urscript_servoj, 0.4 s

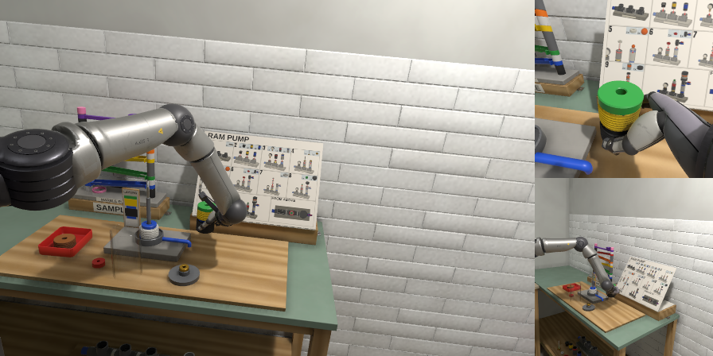R joints 110 51 -30 75 -74 56 95, 434 -521 87, 48 52 -71, 74 -68 0, 50, tips 13 8 104, 20 71 105, 5 71 105, -8 35 48. Torso joints 800. Base. Camera -521 -266 611, 85 -40 -34, -40 -91 9
servoj([1.9164, 0.8959, -0.5184, 1.3156, -1.2946, 0.9826, 1.6632])
rq_move(96)
set_thumb([0.013, 0.008, 0.104])
set_index([0.020, 0.071, 0.105])
set_middle([0.005, 0.071, 0.105])
set_ring([-0.008, 0.035, 0.048])
set_torso([0.800])
set_base([0.000, 0.000, 0.0000])

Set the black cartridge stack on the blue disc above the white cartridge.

servoj([2.2553, 0.6817, -0.7406, 1.5932, -1.3880, 1.0193, 1.6904])
rq_move(144)
set_thumb([0.014, 0.024, 0.103])
set_index([0.020, 0.063, 0.105])
set_middle([0.005, 0.063, 0.103])
set_ring([-0.008, 0.035, 0.047])
